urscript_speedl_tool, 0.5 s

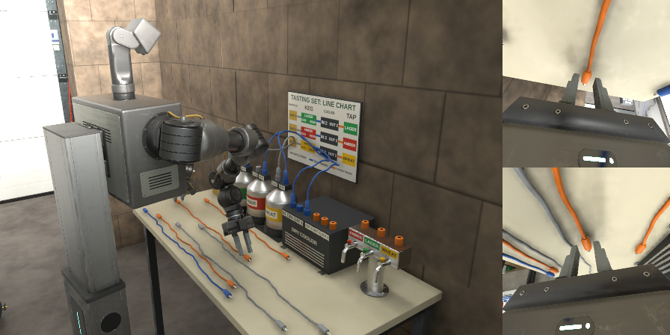R -36 753 1340, 27 86 -43, 84 0 53, 27. L -374 754 1874, -27 87 42, -84 -1 -54, 27. Base. Camera 785, -1 30 95, 100 2 0

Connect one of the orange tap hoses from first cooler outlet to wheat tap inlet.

speedl(in_tool([-0.001, 0.001, 0.026, 0.00, 0.00, -0.01]), a=5) # right
rq_move(192) # right
speedl(in_tool([0.000, 0.000, 0.028, 0.00, 0.00, 0.01]), a=5) # left
rq_move(192) # left
set_base([0.000, 0.000, 0.000])
